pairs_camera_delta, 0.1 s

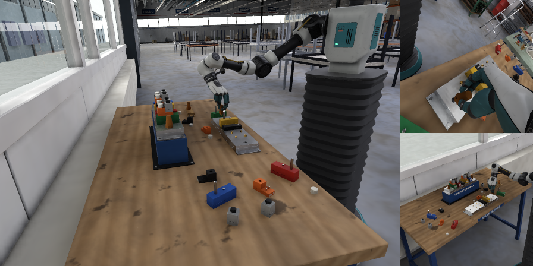R 111 -132 1273, 4 93 37, 60 27 -75, 14, tips 15 33 124, 25 61 125, 7 63 125, -10 42 56, -22 42 51. Base. Camera 1327, -4 -93 -37

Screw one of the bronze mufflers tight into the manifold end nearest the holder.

position x=+2 y=+8 z=+2 rotation rx=+0.3 ry=-1.3 rz=-0.9 grip=-14 thumb thumb_x=+2 thumb_y=+20 thumb_z=-7 index index_x=-2 index_y=-10 index_z=-4 middle middle_x=-1 middle_y=-10 middle_z=-4 ring ring_x=+0 ring_y=-1 ring_z=+0 little little_x=+1 little_y=-1 little_z=+0 | base forward=+0 left=+0 turn_left=+0.0
